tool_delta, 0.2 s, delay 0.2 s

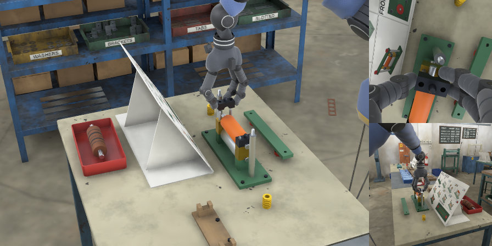R 89 875 1499, -1 100 0, 85 1 52, 38, tips 0 -32 176, 15 22 176, -15 36 179. Base. Camera 1034, -2 54 84, 100 3 0

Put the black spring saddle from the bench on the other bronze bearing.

R501499512500500500485t500509498i500500500m500485497 B500500500
